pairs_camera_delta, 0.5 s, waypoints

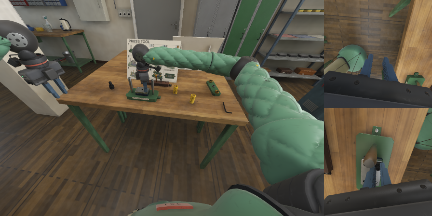R -103 -119 681, 0 73 69, 21 67 -71, 12. L -451 -66 478, 0 73 69, 30 -65 69, 26. Camera 1313, 0 -73 -69

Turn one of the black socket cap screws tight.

R: position x=+0 y=+0 z=+0 rotation rx=+0.0 ry=-1.6 rz=-1.0 grip=+10 | L: position x=+0 y=+0 z=+0
